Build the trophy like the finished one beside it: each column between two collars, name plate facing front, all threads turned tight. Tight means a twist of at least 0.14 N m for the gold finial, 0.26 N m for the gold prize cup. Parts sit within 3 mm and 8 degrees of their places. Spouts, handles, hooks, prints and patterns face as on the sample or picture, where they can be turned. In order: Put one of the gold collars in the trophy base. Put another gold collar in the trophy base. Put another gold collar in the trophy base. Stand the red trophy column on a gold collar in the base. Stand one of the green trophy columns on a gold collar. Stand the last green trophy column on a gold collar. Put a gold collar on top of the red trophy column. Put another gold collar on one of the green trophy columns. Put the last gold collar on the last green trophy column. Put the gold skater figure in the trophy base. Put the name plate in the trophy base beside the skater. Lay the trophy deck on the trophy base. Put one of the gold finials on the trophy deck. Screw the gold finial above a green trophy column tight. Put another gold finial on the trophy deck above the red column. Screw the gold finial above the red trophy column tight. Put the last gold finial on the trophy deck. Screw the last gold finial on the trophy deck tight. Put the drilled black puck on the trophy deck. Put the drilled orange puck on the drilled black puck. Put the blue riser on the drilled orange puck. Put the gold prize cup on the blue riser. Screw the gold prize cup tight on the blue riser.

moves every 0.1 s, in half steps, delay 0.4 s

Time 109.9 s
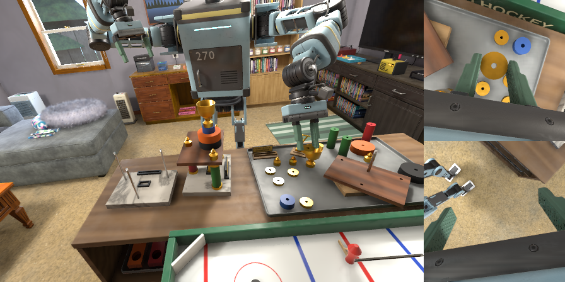C532 R424530464520596483441498419110e361509520 L560586370506587451401500489034e600511454

L430426531
L430426531e464454498
L430426531e462452500
L434428529
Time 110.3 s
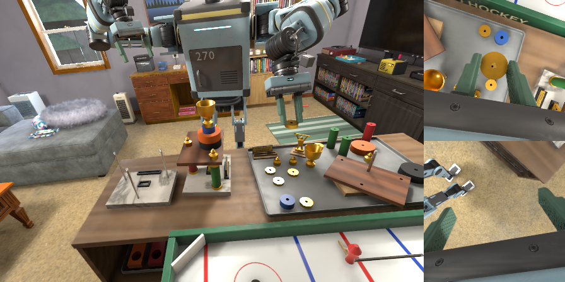C532 R424530464520596483441498419110e361509520 L547568376505587451401500488034e599501455

L441438526
L454448519
L469466515
L485482508
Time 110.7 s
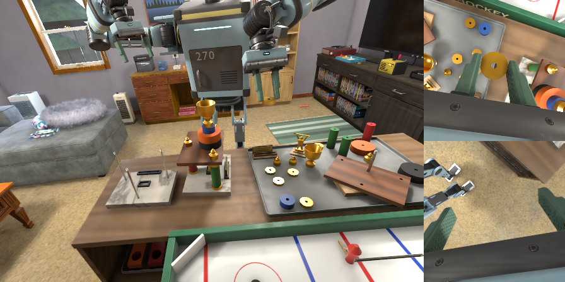C532 R424530464520596483441498419110e361509520 L532552383505587451401500488034e592491454

hold
hold
hold
B501499500
